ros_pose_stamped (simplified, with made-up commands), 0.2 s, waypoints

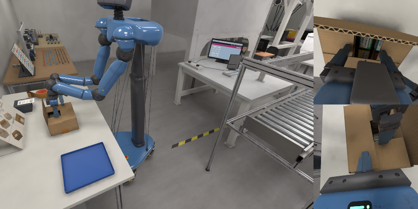R 505 -90 123, -1 67 -74, 100 2 0, 0. L 561 4 114, 9 0 -100, 1 -100 0, 94. Base. Camera 475 1246 870, -46 -71 -53, -86 51 6
right_pose: {position: {x: 0.5048, y: -0.0904, z: 0.1225}, orientation: {x: -0.656, y: -0.664, z: -0.250, w: 0.257}}
right_gripper: {position: 0.0000}
left_pose: {position: {x: 0.5612, y: 0.0040, z: 0.1140}, orientation: {x: -0.999, y: -0.006, z: -0.044, w: 0.000}}
left_gripper: {position: 0.0940}
base: {forward: 0.0000, left: 0.0000, turn_left: 0.000}

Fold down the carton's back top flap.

right_pose: {position: {x: 0.5067, y: -0.0913, z: 0.1184}, orientation: {x: -0.658, y: -0.664, z: -0.249, w: 0.254}}
left_pose: {position: {x: 0.5626, y: 0.0054, z: 0.1188}, orientation: {x: -0.999, y: -0.006, z: -0.043, w: 0.000}}
